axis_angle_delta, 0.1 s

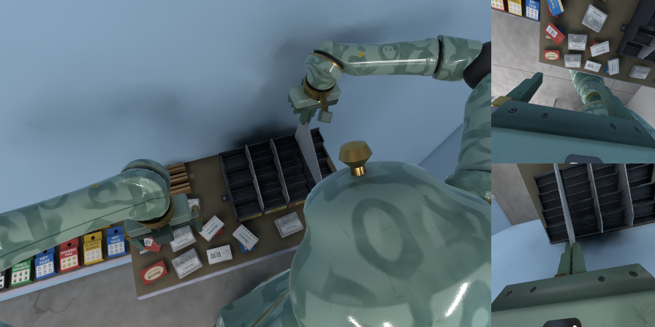R 449 -255 214, 6 -1 -100, 16 99 0, 2. L 308 170 232, -5 0 -100, -15 -99 0, 110. Base. Camera 82 127 869, 42 -24 -87, -45 -89 3

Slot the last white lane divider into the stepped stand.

right position: -0.3 0.1 -0.5; rotation: -0.01 0.74 -0.67 0.6; gripper: 0.0
left position: 0.0 0.0 0.0
base: 0.0 0.0 0.0
